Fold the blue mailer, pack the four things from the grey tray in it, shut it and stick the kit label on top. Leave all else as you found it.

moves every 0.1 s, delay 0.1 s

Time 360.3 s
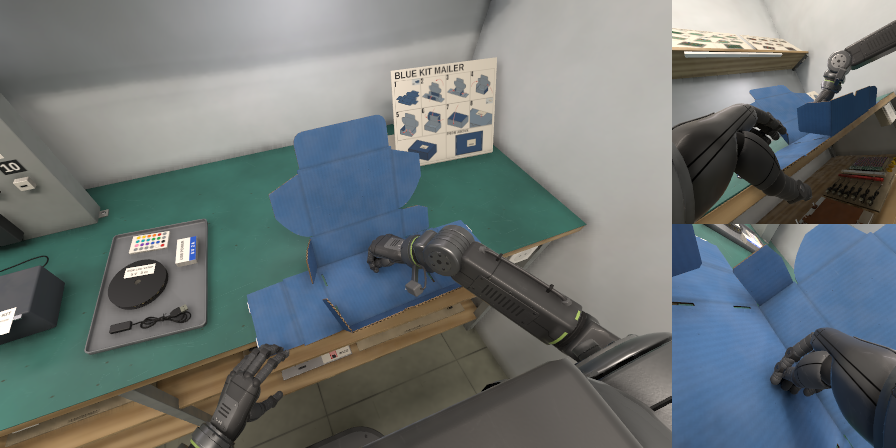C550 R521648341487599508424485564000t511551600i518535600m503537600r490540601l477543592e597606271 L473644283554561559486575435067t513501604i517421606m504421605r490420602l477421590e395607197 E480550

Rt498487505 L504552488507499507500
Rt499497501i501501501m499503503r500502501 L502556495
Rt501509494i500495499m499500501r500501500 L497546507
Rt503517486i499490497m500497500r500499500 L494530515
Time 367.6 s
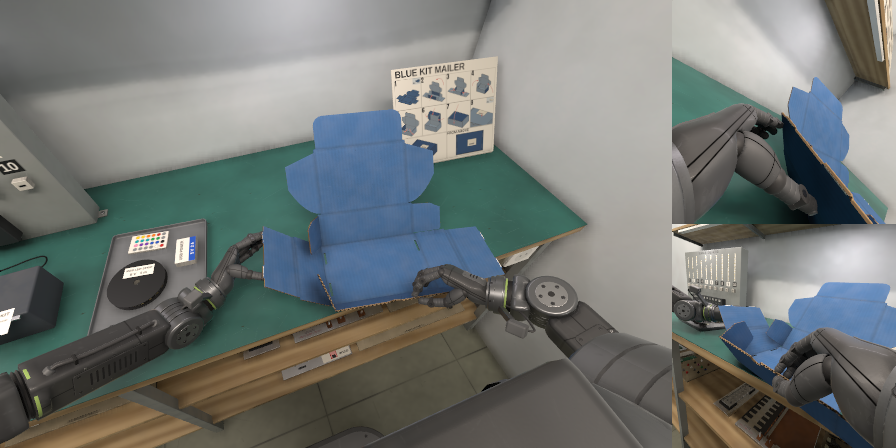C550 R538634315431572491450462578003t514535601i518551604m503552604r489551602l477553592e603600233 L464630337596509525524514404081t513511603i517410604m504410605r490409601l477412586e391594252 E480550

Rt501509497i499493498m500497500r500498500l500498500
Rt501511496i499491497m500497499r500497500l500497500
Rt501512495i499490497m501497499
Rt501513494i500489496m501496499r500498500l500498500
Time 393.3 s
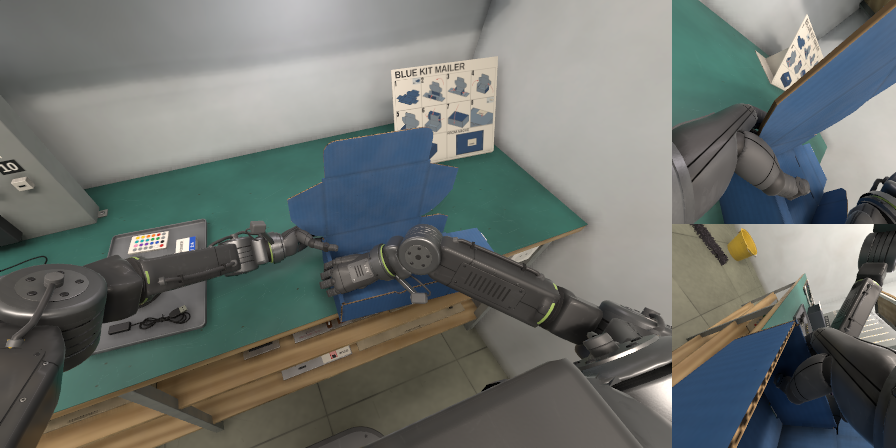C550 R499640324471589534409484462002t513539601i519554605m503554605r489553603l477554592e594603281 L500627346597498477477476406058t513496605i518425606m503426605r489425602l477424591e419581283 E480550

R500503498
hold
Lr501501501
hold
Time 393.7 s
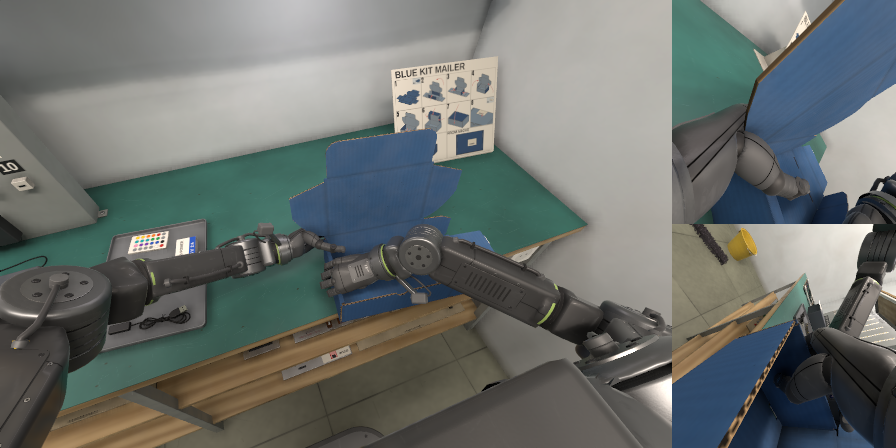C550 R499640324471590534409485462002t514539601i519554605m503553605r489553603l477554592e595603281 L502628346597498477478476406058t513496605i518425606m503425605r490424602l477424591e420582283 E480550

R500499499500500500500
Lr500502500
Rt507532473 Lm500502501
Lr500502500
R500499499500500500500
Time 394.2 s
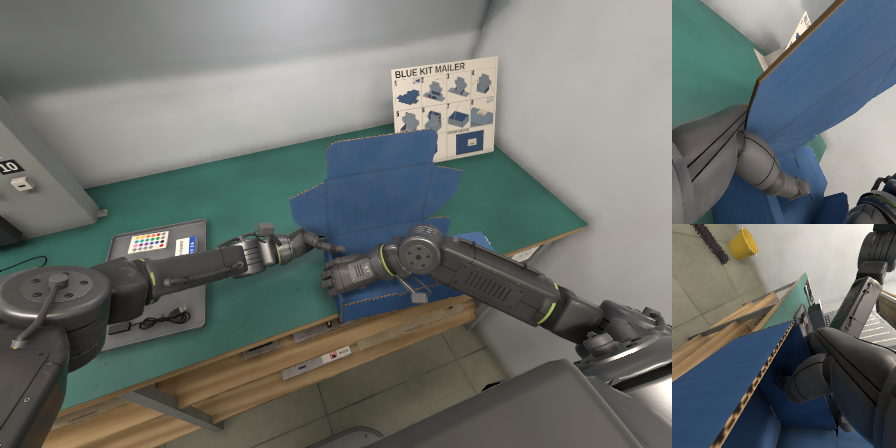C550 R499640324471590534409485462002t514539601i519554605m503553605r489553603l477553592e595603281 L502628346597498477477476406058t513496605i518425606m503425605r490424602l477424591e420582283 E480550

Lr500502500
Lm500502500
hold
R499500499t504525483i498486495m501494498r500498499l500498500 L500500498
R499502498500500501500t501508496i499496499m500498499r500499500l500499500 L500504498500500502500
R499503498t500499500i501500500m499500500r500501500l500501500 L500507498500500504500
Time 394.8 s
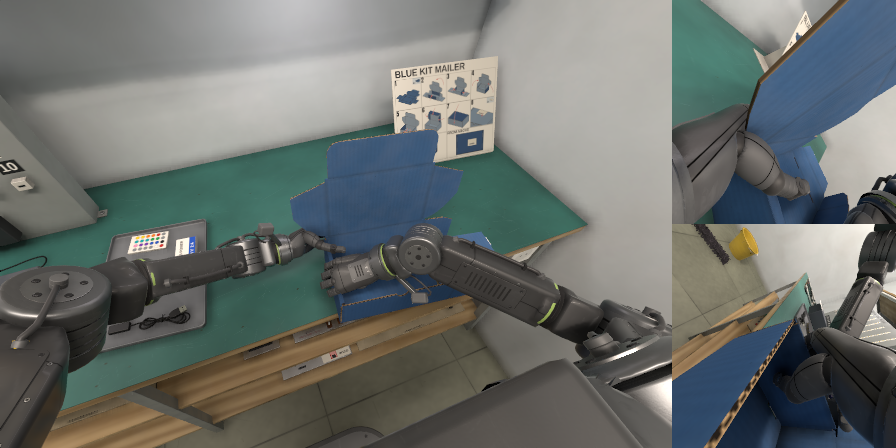C550 R499640324472590534409486462002t515539601i519554605m504554605r489553603l478553592e595603281 L502628346597498477477476406058t513496605i518425606m503425606r490425602l477424591e420582283 E480550

Rt500501500i501500500m499500500r500501500 L499511498499500505500
R500503499r500499500 L499512499499500506500m500502499r499502500
Rt499495502i498500500m501500500r500497499l499498500 L499512499499500506500
Rt500500501i498496499m501499499 L499512499499500506500
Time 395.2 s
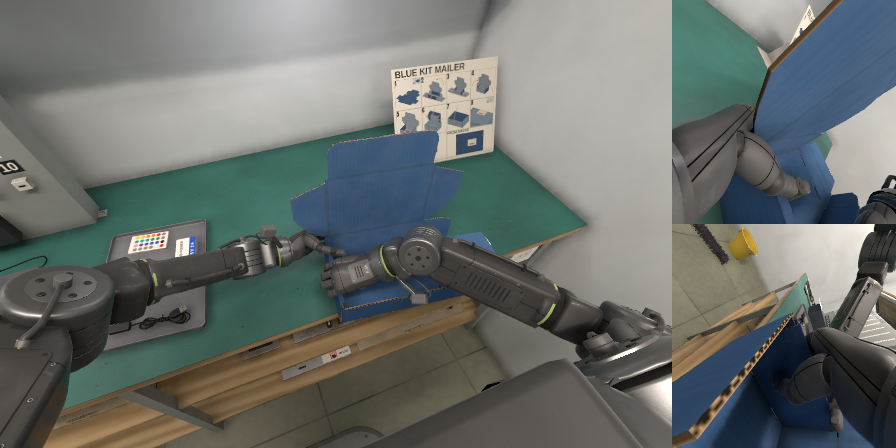C550 R499640324471590534409485462006t514536602i519556605m503554605r489554603l478554592e595603281 L502631346597503477479474406058t514496605i518425606m504426606r490426602l477424591e421582283 E480550

Rt500508497i499492498m500497499r500496498 L499513499499500506500t496499500
Rt502516493i500491497m500495498 L499513499499500506500t492498500m500499500r500499500
Ri500493498m500496499r500498499l501499500 L499511499t490497500
Rt501513494
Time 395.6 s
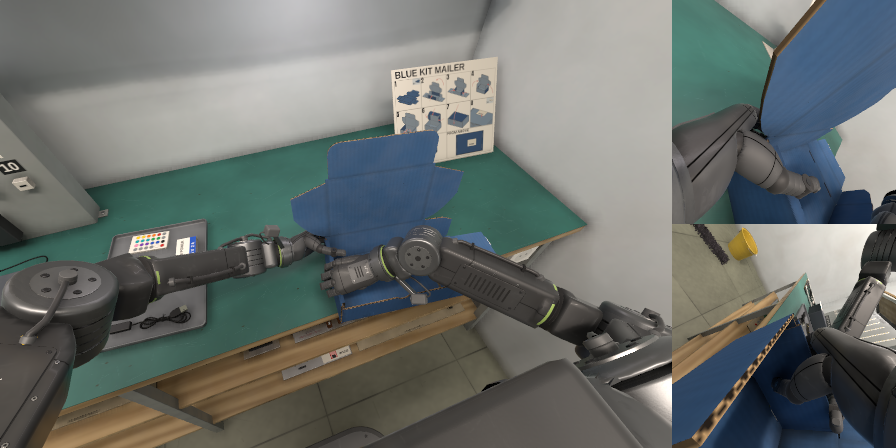C550 R499641324471590534409485462006t513535603i518554605m503553604r489552602l477553592e595603281 L502634346597509477480471406061t524500604i518425606m504427605r489427602l477424591e422581285 E480550

Rt501512495i500495499 Lt484493501
Rt501510496m500498499 Lt481492501
Ri500495499r501499500l500499500 Lt479491501
Rt501508497i500496499m500498500 Lt477490501
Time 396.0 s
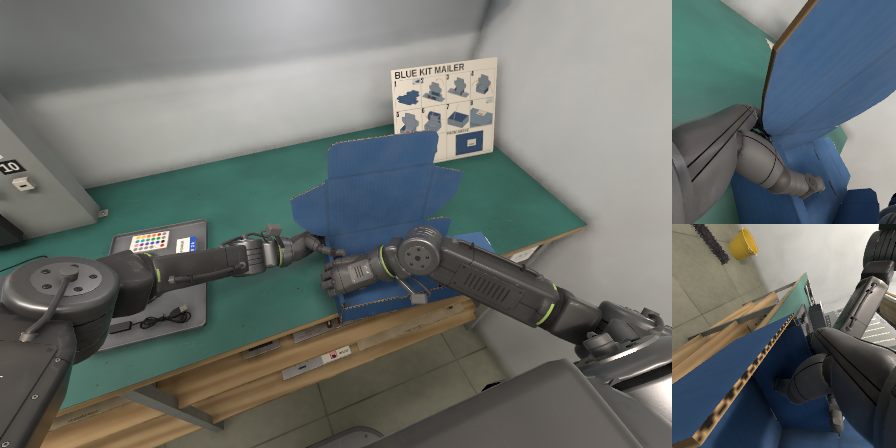C550 R499641325471590534409485462006t514535602i518554605m503553604r489552602l477553592e594604282 L502635346597512477481469407063t527501603i518425606m504426605r489426602l477424591e422580285 E480550

Lt476489500
Rt501507497i500497499 Lt474488500
Rt500506498m500499500 Lt475487500
Rt500505498i500498499r500499500 Lt475487499
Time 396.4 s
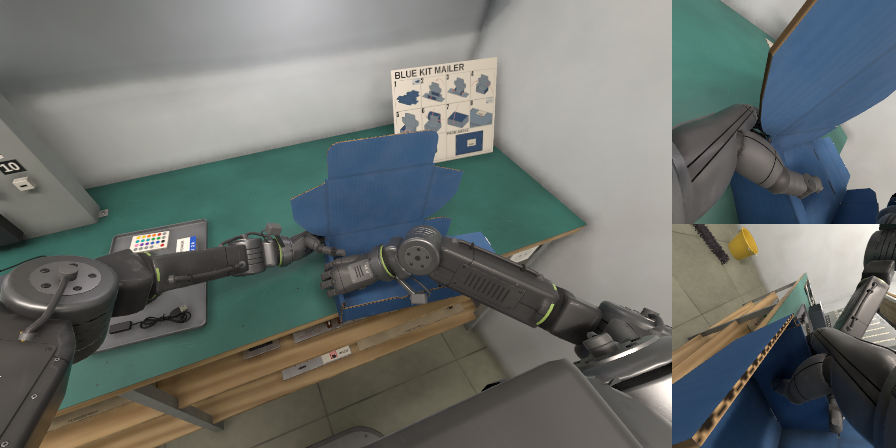C550 R499641325471590534409485462007t514535603i518554605m503553605r490552603l477553592e594604282 L502635346597512477481469407062t525500604i518425606m504426605r489426602l477424591e422580286 E480550

Rt500506498i500498500 Lt475486499
hold
R500501500t501507497 Lt475486499
L500508499t475486498
Rt501505498 Lt474486498
Ri500498500 Lt474485498
hold
Lt473486498
Lt473485498
Rt500504499i500499499 Lt473485498
Rt500503499 Lt473485498
Lt473485498
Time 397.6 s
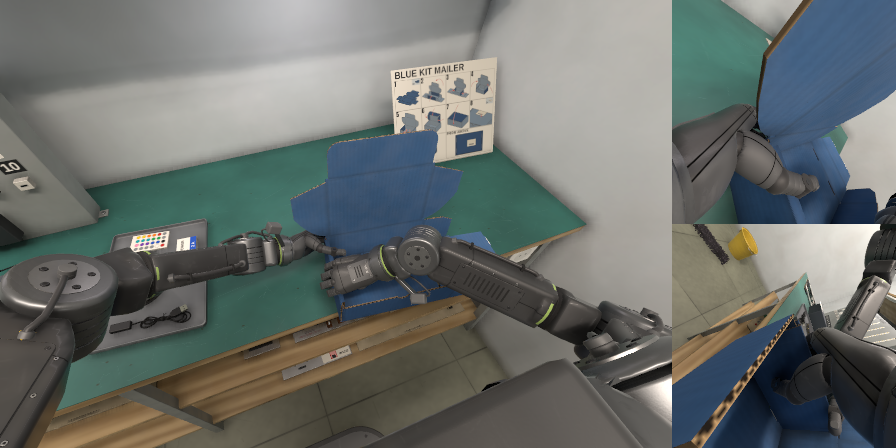C550 R499641325471590534409485462008t513534603i518555605m503553605r490552603l477553592e594604282 L502634347597512477482468407059t523498604i518425606m504426605r489426602l477424591e422579286 E480550

Rt500505498i500499500 L500509499
Rt501508497i500498500m500499499
Rt501509496i500497499 Lt473484498
Ri500497499
Rt501509497r499499500
R500501500t502512495i500496499m500498499
Rt503518491i500492498m500496498r500498499 L500508499t473483497
Rt505529482i499485495m501492497r501496499l501498499 L500505499
Rt506535475i499481493m501490496r501495498l501497499 L500501499t473483497
L500498499t473484497
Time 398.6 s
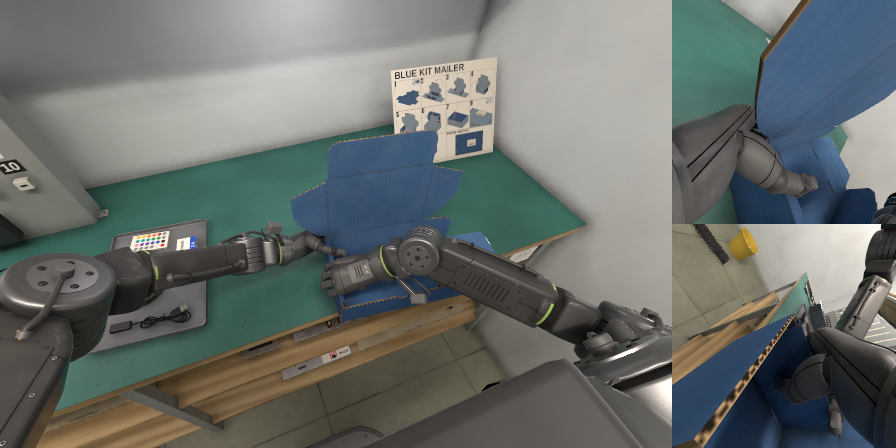C550 R499641325471590534409485462004t514536602i518553605m503553604r489552603l477552592e594604282 L502634346597512477482468407058t521496604i518425606m504426605r489426602l477424591e422579286 E480550

Rm500490496r500495498l500498500 L500496499t474485497
hold
Ri498481492 Lr501500500
Rl501497499 Lt483490497m500500501
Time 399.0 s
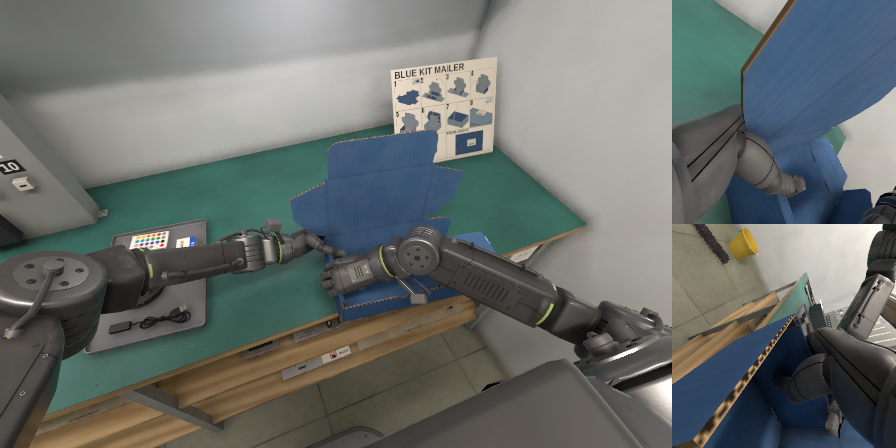C550 R499641325472590534409485462003t514537602i519553605m503552604r489551603l477552592e594604282 L502631346597512477482469407053t509491605i518425606m504425605r489425602l477424591e420577286 E480550

Lt485492497
Lt486493497
Lt487493497r500501500
Lt488494498
Lt489495498
Lt490496498
Lt490496498m499501499
Lt490497498
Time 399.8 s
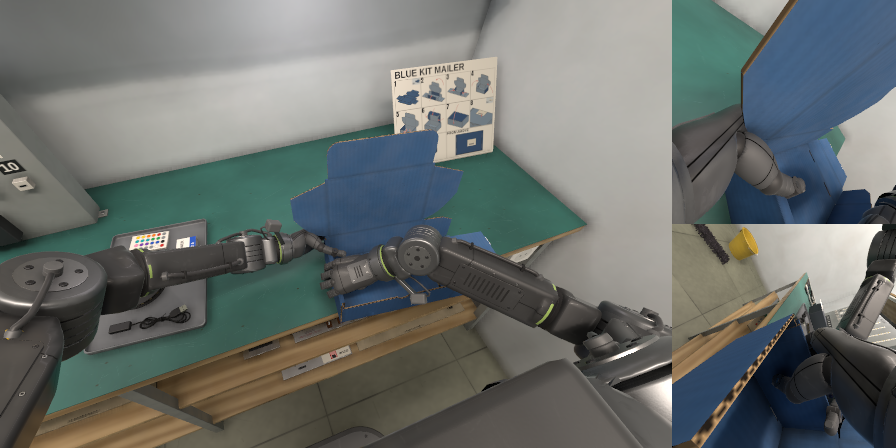C550 R499641325472590534409485462003t515537602i520553605m503552604r489551603l477552592e594604282 L502631346597512477482470407055t509493604i518425606m504425606r490425602l477424591e420578285 E480550

Lt491497499
L498505499t491497499
L498508499t491498499m501500501
L498511499t491498499
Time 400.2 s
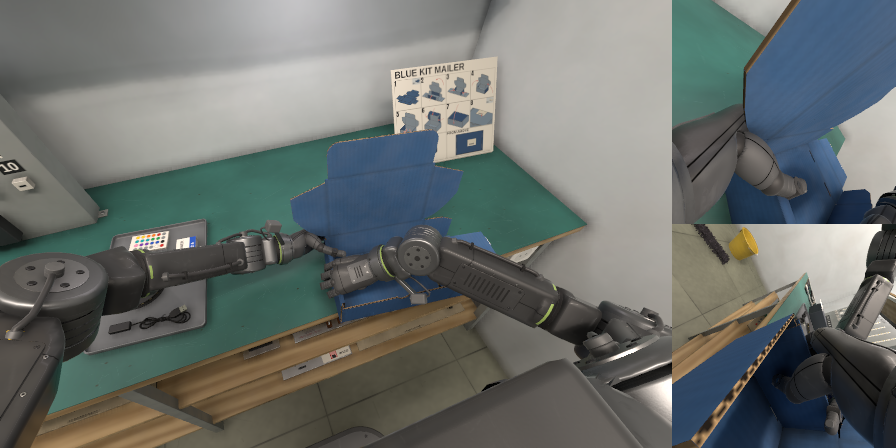C550 R499641324472590534409485462003t515537602i520553605m503552604r489551603l477552592e594604281 L502632346597512477481470406056t511494604i518425606m503426605r490425602l477424591e420578285 E480550

Rt504533476i497482493r501496499l501498500 L499514499
Rt501517491i498491497m500495498r500498500l501499500 L499513499
Rt500499500i501500500m500500501r499500500l500500499
Ri501501500m500501500r500501500l500501500 Lt481493499
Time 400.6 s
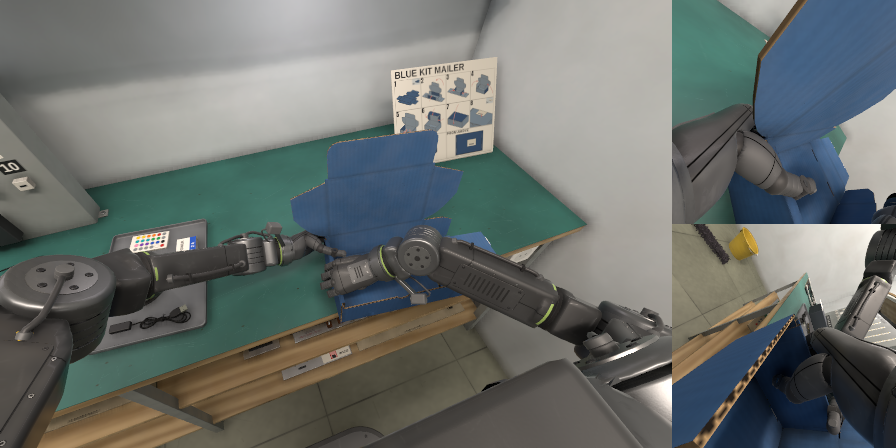C550 R499641325472590534409485462004t514536602i519553605m503552605r489552603l477552592e594604282 L502634346597512477481469407060t520498604i518425606m504426606r490425602l477424591e421579286 E480550

Ri501500500
Lt479492499
R500501500500500501500 Lt478490498
Rt498495501i498500500r501497499l500498500 Lt477489498
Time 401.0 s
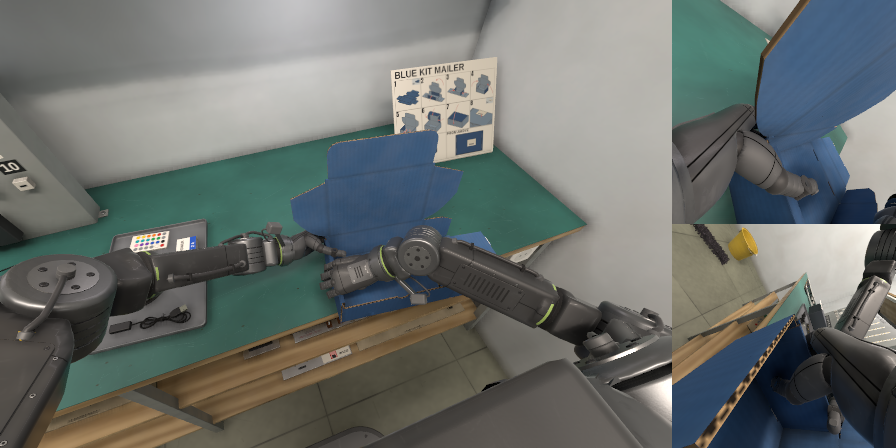C550 R499641325471590534409485462007t514534602i520555605m503554605r489553603l477553592e594604282 L502634346597512477481469407061t520499604i518425606m504426606r490425602l477424591e422579286 E480550

Rt499502500i498497499m501499500 Lt476489498
Rt500509497i498493498m501497499 Lt475489498
Rt502516493i499490497m500495498r500496499 Lt474489497
Rt501514494i499492498l500498500 Lt473488497
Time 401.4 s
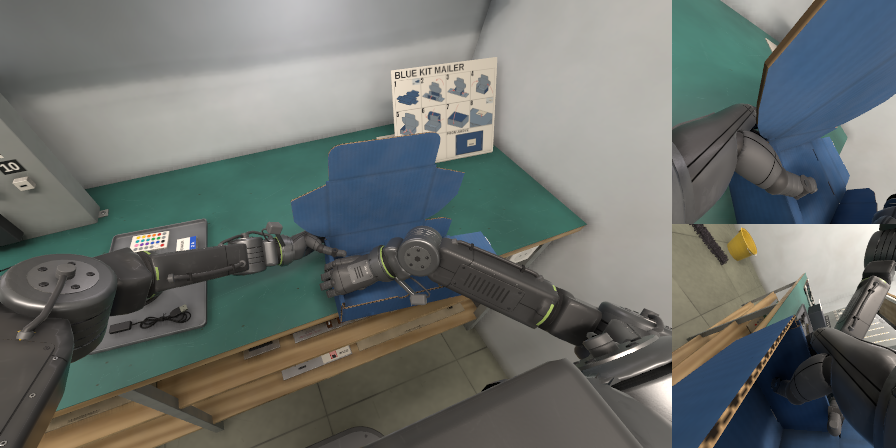C550 R499641325471590534409484462006t513534603i518553604m504553604r490551602l477552592e594604282 L502634346597512477481469407060t520498604i518425606m504426606r490425602l477424591e422579286 E480550

Rt501511495m500497499 Lt472488497
Rt501509496i500494498
Rt501508497i500495499m500498500
Rt500505498i500497499m500499500 Lt474487496
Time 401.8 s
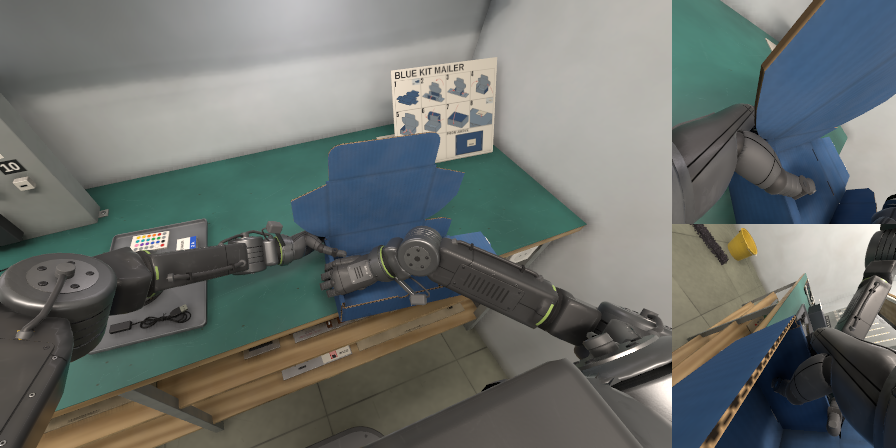C550 R499641325471590534409485462005t513534602i518553604m503552604r489551603l476551592e594604282 L502634347597512477482468407060t518498605i518425606m504426606r490425602l477424591e422579286 E480550

Rt500505499
Rt500503499i500498500 L499507499t474490496i500497499m500497499r500497500l499497499
Rt500503499m501500500r501498499l501499499 L498500499504498495500i500497500
Rt500502499i500499500 L497492499505496491500t474493497m500497500r500496500l500497499
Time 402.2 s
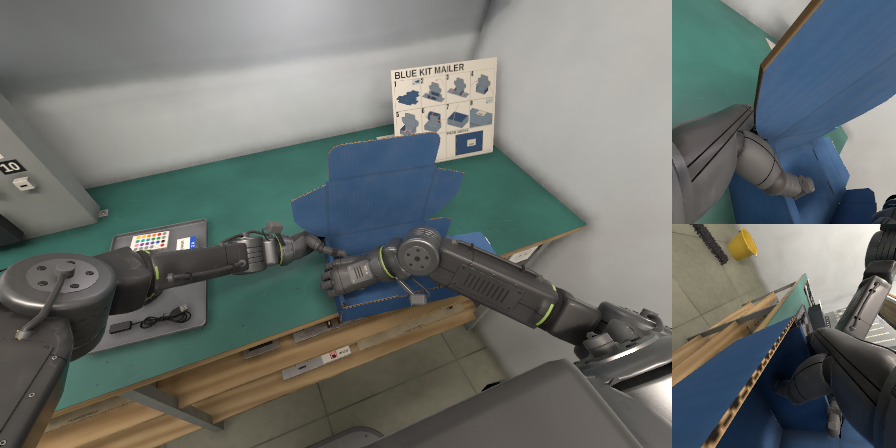C550 R499641325471589534409485462007t513534603i518553605m503552605r489550603l476551592e594604282 L502634347597512477482468407060t517497604i518424605m504424605r490424602l477423591e422579286 E480550

Rt499500500 L495485499505495488500t474496497i500496500m500496500r500496500l500496498
Rt499499500i500500499m499500500r500499499l500499500 L490482499505494487500t479497497i500499500m500498500r500499500l500498499
Rt499500500i500499500l500501500 L476484496504495490500t484502497i500496500m500496500r500497500l500496498
Rt500502500i500499500l500499500 L461489492503497493500t492505498i500498500
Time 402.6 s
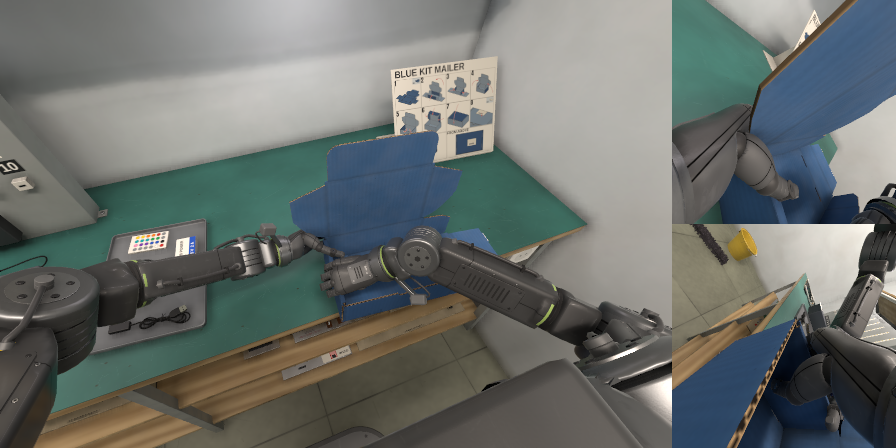C550 R499641324471590534409485462008t513532603i518554605m504553605r490551602l477552592e594604281 L501628346598503483484473405060t498493603i518420605m504421605r490420602l477421590e417581283 E480550

Rt500506498i500497499m500499499 L450492487t498508499i500497500m500497500r500497500
Rr500499500l500499500 L445494482t501506499i500501500m500501500r500499500l499498499
Rm500498500l500499500 L446490473t510504501m500501500
Rt500504499i500499500m500499500 L448487463t516501502i500503500m500503500r500503500l499500500
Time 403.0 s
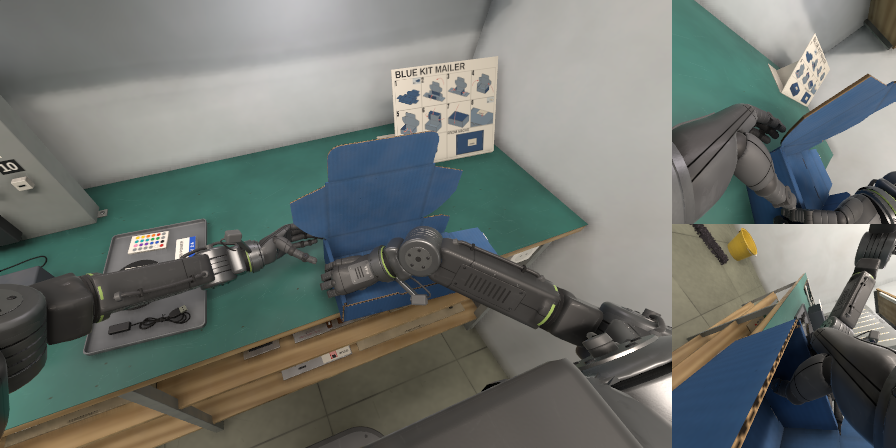C550 R499641324471589534409484462007t513533603i518553604m503552604r489552602l477552592e595603281 L486626342599499485485475404069t496501602i518418605m504418605r490418602l477420590e406580277 E480550

L451483456t514497503m500502500
Rt500502499 L452482452t509485502i499508501m500505500r500504500l500501500e454476462
Rt500502499i500499500 L453481451t504498500i500501500m500501500
Rt500501500i500500501 L454481451t502489500i500506500m500503500r500504500l500501501
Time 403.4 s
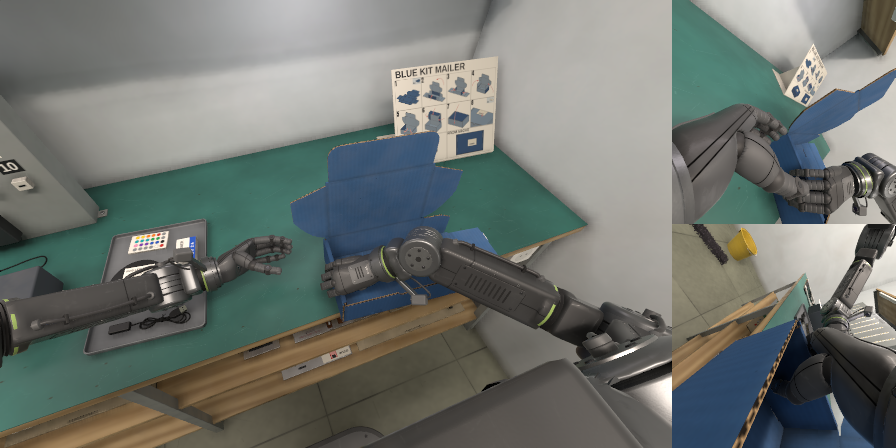C550 R499641324471589534409484462007t513533603i518553605m503552605r489552602l476552592e595603281 L470621329599499485486475404058t512494606i518424606m504422605r490421602l477423591e391574266 E480550

Rm500500501 L454481451t501505499i500499499m500502500r500502500
L454481451t500497500i500501500r500504500l499501500
Ri500499499m500499500 L454481452t501484498i500508500m500507500
L457481453t500501500i500501500m500501500r500503500l500502501e477481447
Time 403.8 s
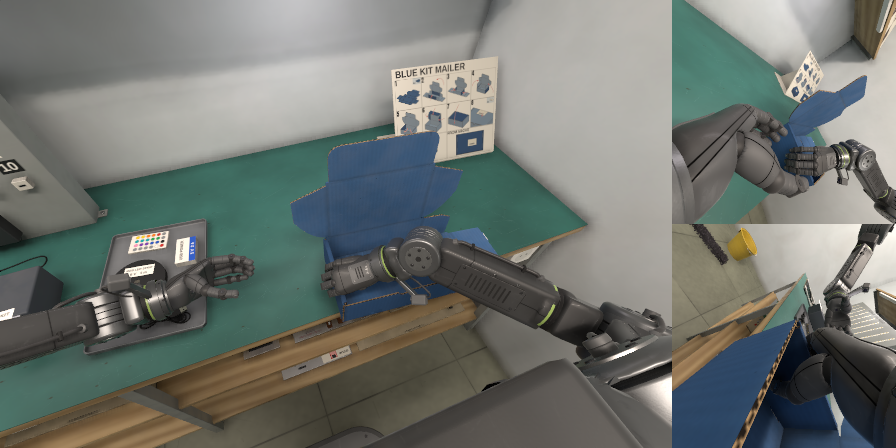C550 R499641324471589534409484462008t513532604i518553606m503552606r489551602l477552592e595603281 L455615314599499485486476404055t513492605i518425606m504424605r490425602l477424591e378566251 E480550

L463484460t500493499i500506500m500504500e483489451
Rt500501500 L472487468t499509500i500498500m499500500e488494458
L482492480m500501500l500501500e494499474
Ri500500501 Lt500507500l500499500e497498487
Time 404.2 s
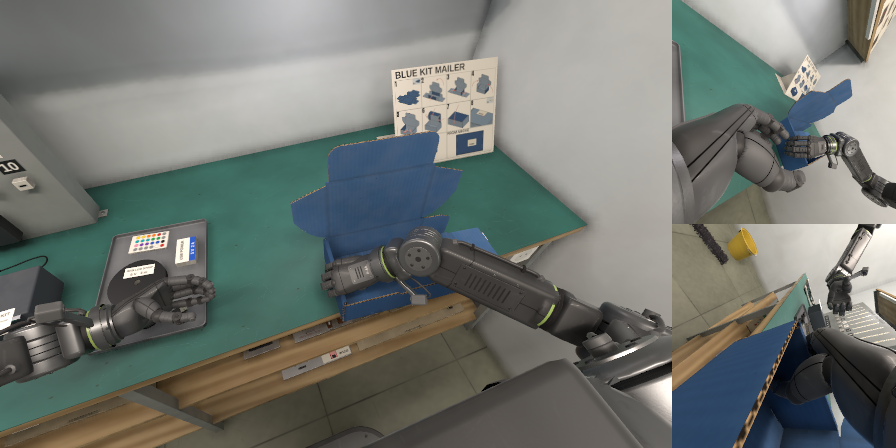C550 R499641324471589534409484462008t513532604i518553605m503552605r489551602l476552592e595603281 L443610302599499485485476404047t513489605i518429606m503428605r490427602l477426592e371561235 E480550

Rt501500500 Ll499500500
hold
Ll500501500
hold
L501499500
L502499504502498500500
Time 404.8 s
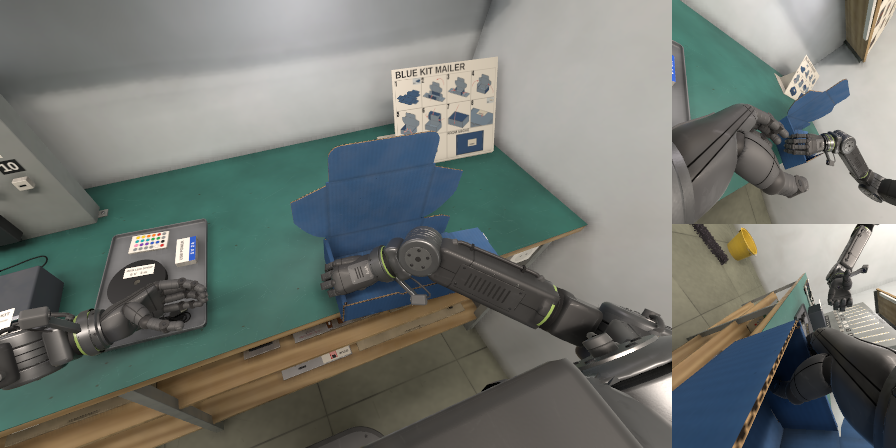C550 R499641324471589534409484462009t513531604i518553606m503552605r489551602l476552592e595604281 L441610300599499485485476404053t513493605i518428606m504428605r490427602l477426592e371561231 E480550

L503497511506494502500
L504496520510490503500
L504496528513486506500
L503496534514482509500
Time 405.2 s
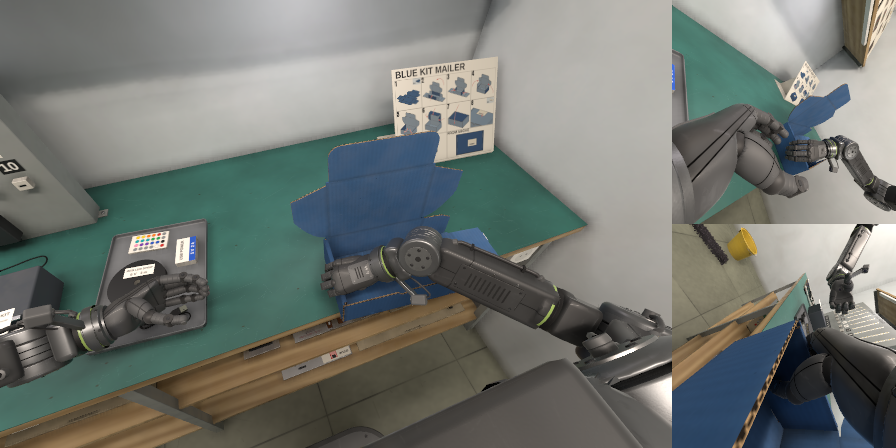C550 R499641324471589534409484462009t513531604i518553606m503552605r489551602l476552592e595604281 L442609303599501489490481402053t513493605i518428606m504428605r490427602l477426592e371562231 E480550

L500497537514478512500
L497499537512477515500
L492503533509477519500
L489507527504480522500
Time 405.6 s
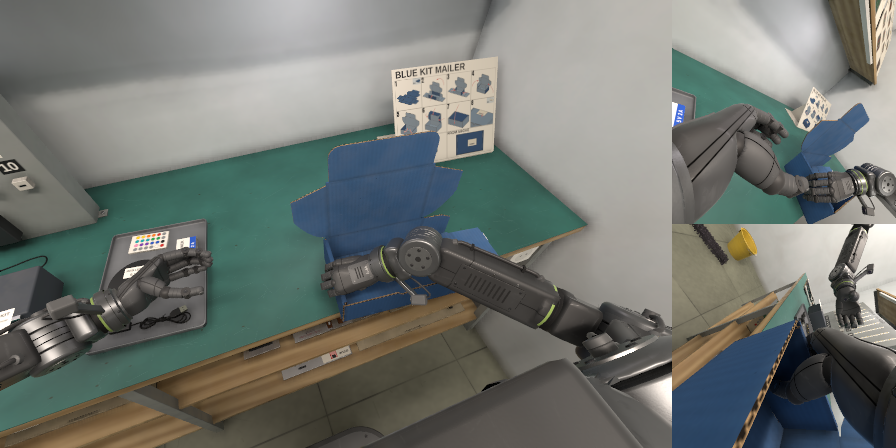C550 R499641324471589534409484462009t513531604i518553606m503552605r489551602l476552592e595604281 L442609316599512512512497401053t513494605i518428606m504428605r490427602l477426592e372568231 E480550

L487511516499485524500
L487513504495492524500e507528479
L488514492493499523500e508527476
L491512480492507521500e508525474
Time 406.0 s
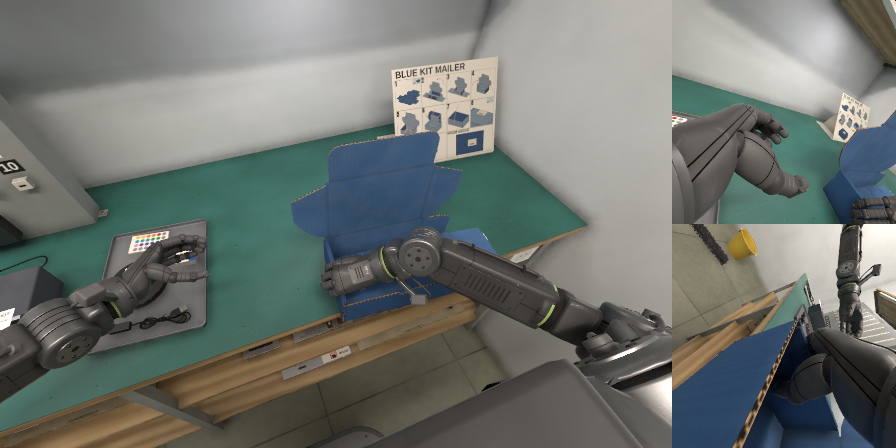C550 R499641324471589534409484462009t513531604i518553606m503552605r489551602l476552592e595604281 L438612324589536530530505405053t513494605i518428606m504428605r490427602l477426592e374578225 E480550

L494508470493515518500e508522471
L497502463496520515500e508518473
L499496459499523512500e508514473
L500492458502524509500e507511475
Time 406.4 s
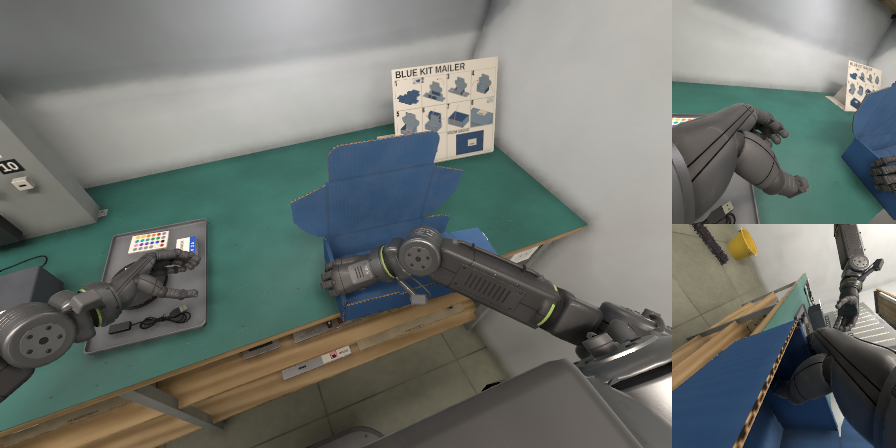C550 R499641324471589534409484462009t513531604i518553606m503552605r489551602l476552592e595603281 L435616316581556516519502402053t513494605i518428606m504428605r490427602l477426592e376585216 E480550

L500489460504524506500e506508478
L500489466505521504500e505506482
L500489473505517502500e505505487
L500492481504512501500e504504492
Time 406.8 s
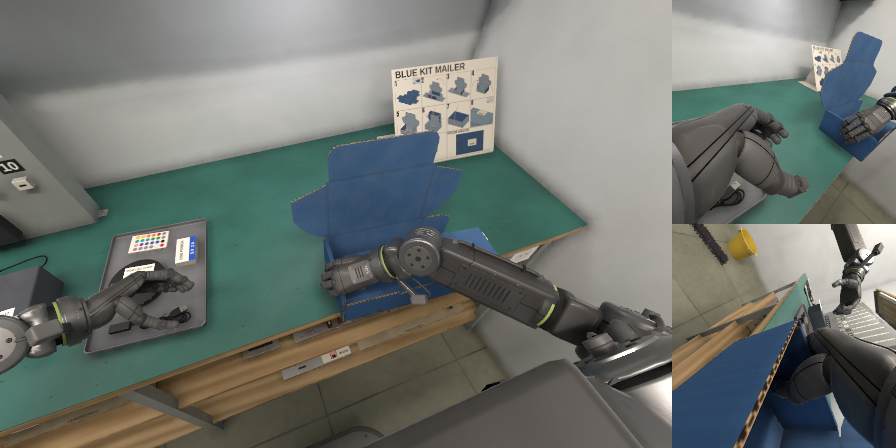C550 R499641324471589534409484462009t513531604i518553606m503552605r489551602l476552592e595604281 L435614302578563498493505400053t513494605i518428606m504428605r490427602l477426592e378588208 E480550

L500495489
hold
hold
hold
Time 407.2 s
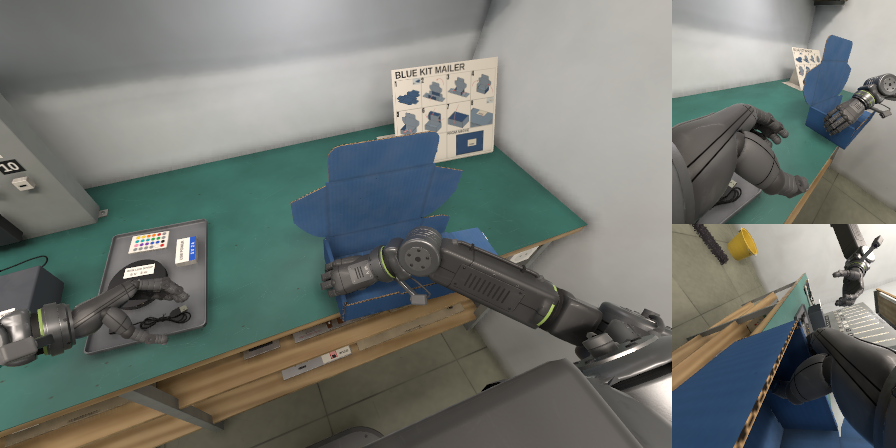C550 R499641324471589534409484462009t513531604i518553606m503552605r489551602l476552592e595604281 L434612297577564492482509402053t513494605i518428606m504428605r490427602l477426592e379589206 E480550

Rt500501500
Rt501510497i500496498m500498499r500499499
Rt502520491i499490496m501495498r500497499l501499500
Rt504529485i499486494m501492497r500496499l501498500
Rt504529484i499486495m501492497
Rt504531481i500483493m500491496r501495498l500497499
R500499499t505534477i500481492m500489495r501494498
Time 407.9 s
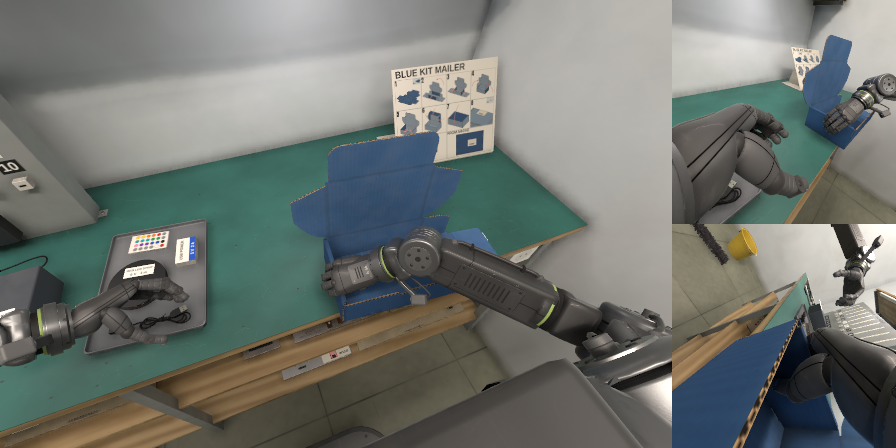C550 R499641324471589534409485462004t513534603i517551605m504551605r489551602l477552592e595604281 L434612297577564492482509402053t513494605i518428606m504428605r490427602l477426592e379589206 E480550

R493499496t506536475i499480491l501497499
R483499491500499500500
R473499486500498500500
R466500483t504536474
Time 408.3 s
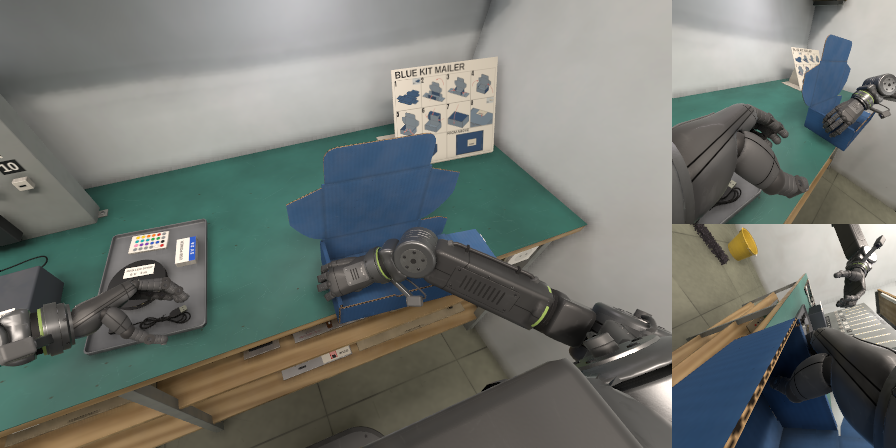C550 R496641323471589534409485462003t515534603i522550605m504550605r490550602l478551592e593605281 L434612297577564492482509402053t513494605i518428606m504428605r490427602l477426592e379589206 E480550

R463500482499498501500
R462500481499498501500
R462500481500497501500i494480490
R462500481500497501500
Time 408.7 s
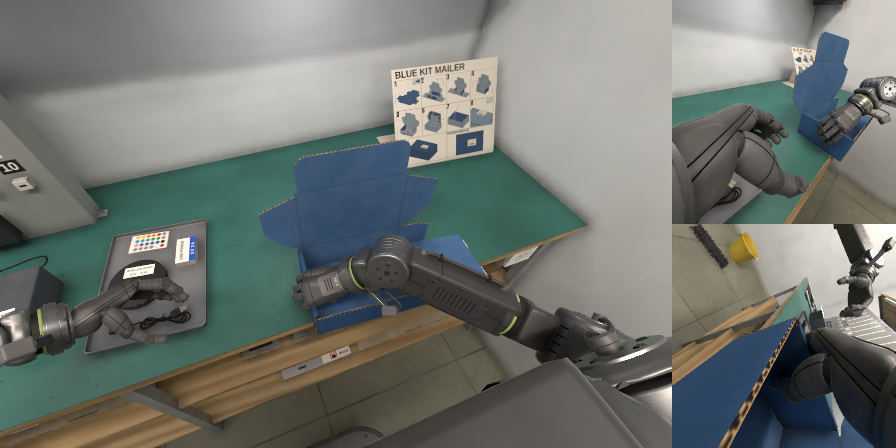C550 R484641318470590533410485460003t515534603i522550605m504550605r490549602l478551592e585611283 L434612297577564492482509402053t513494605i518428606m504428605r490427602l477426592e379589206 E480550

R462499482
R461499482500498501500
R461499482500498501500
R462499481500497501500e463515497
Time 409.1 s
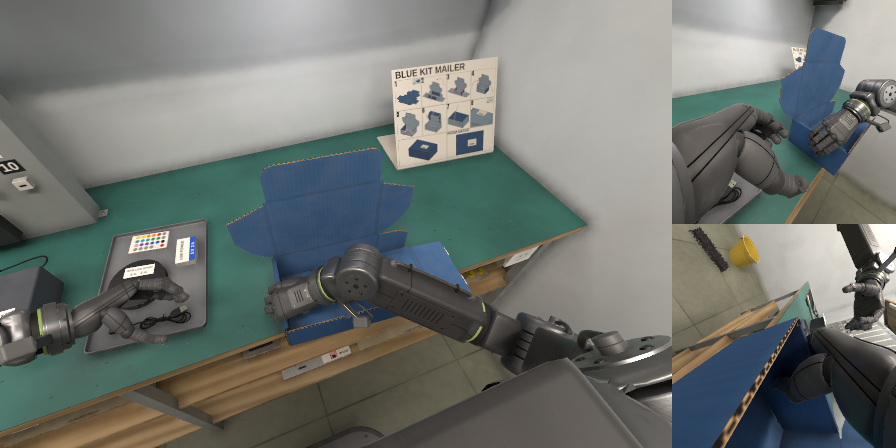C550 R472641312470590532411485457003t514535603i518551605m503550605r490549602l477550592e574616283 L434612297577564492482509402053t513494605i518428606m504428605r490427602l477426592e379589206 E480550

R465499482
R468499483500498501500
R477499488
R487499493
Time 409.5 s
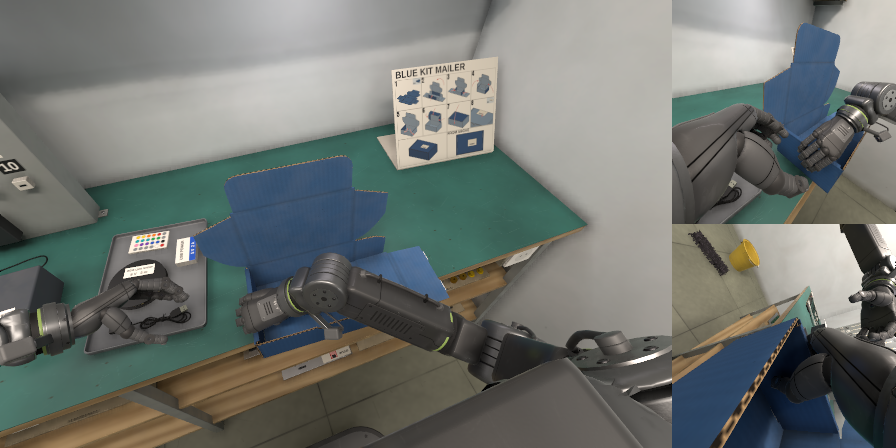C550 R460641307469590531412486455003t514535603i518551605m503550605r490549602l477550592e563621283 L434612297577564492482509402053t513494605i518428606m504428605r490427602l477426592e379589206 E480550

R495499497
hold
hold
hold
hold
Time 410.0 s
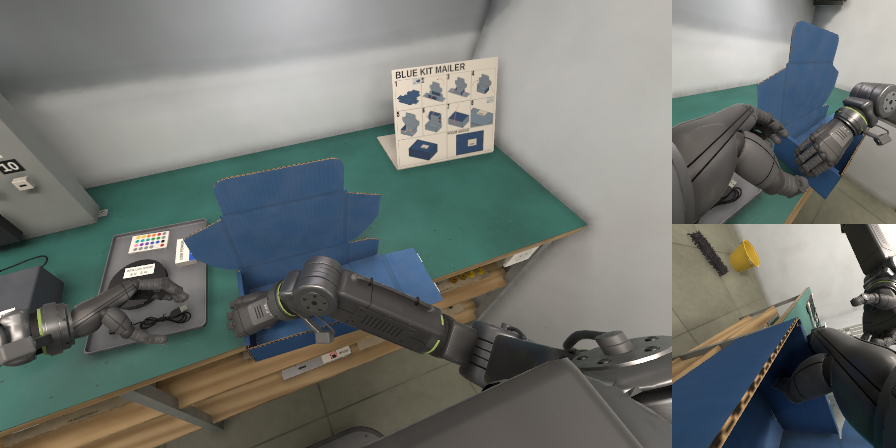C550 R458641306469590531412485455003t514535603i518551605m503550605r490549602l477550592e559622283 L434612297577564492482509402053t513494605i518428606m504428605r490427602l477426592e379589206 E480550

hold
R501500500
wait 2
Rt502526486i499486495m500493497r501496499l500499500
Rt500507497i500497499m500498499r500499500l500499500
Rt500499500i500501500m500501500r500501500l500501500
Rt500499500i500501500m500501500r500502500l500502500
Rt500499500i500502500m500502500r500502500l500503500
Rt500499500i500502500m500503500r500503500l500503500
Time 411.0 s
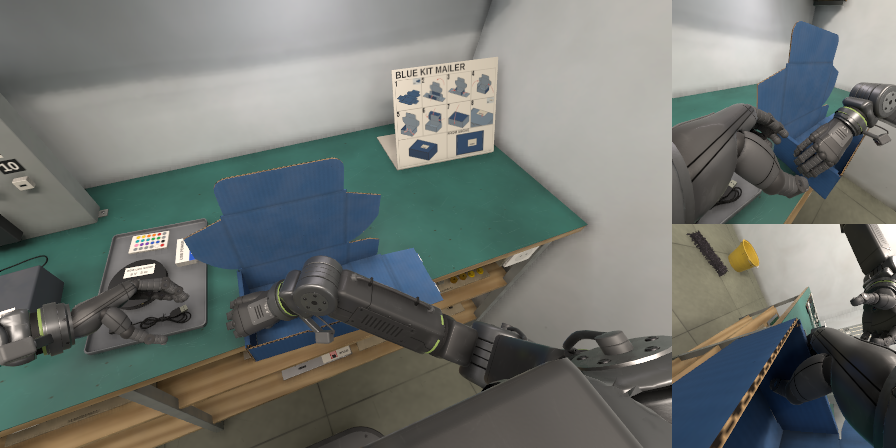C550 R458641306469590531412485455007t514532604i518553605m503551605r490551602l477551592e559622283 L434612297577564492482509402053t513494605i518428606m504428605r490427602l477426592e379589206 E480550

Rt500492500i500506500m500506500r500505500l500506500
Rt499489500i500507500m500504500r500505500
Ri500507500
Rt499496501i500503500
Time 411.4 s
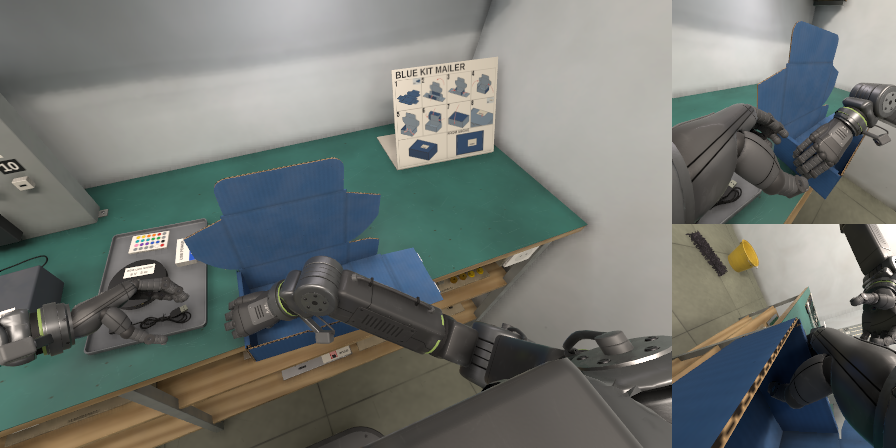C550 R458641306468590531412485455019t514526604i518559605m503556605r490556602l477557592e559622283 L434612297577564492482509402053t513494605i518428606m504428605r490427602l477426592e379589206 E480550

Ri500499500
Ri500497500
R501496499500500501500t499499500m500501500r500501500l499502500
R502486498501501502500i500497500
